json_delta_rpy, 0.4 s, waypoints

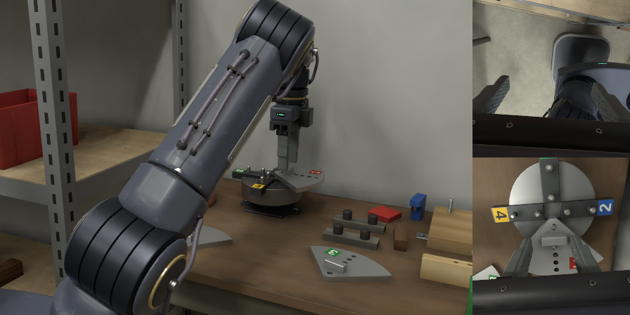R 584 -267 115, 0 0 -100, 100 -9 0, 51. L 230 266 251, 0 0 -100, 0 -100 0, 110. Base. Camera -397 -490 414, 91 31 -28, 33 -94 1

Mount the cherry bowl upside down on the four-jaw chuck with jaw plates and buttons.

{"right": {"position": {"x": -71.4, "y": 43.4, "z": 5.9}, "rotation": {"roll": 0.0, "pitch": 0.0, "yaw": 25.7}}, "left": {"position": {"x": -0.2, "y": -0.4, "z": 0.1}}, "base": {"forward": 0.3, "left": -0.1, "turn_left": 0.0}}
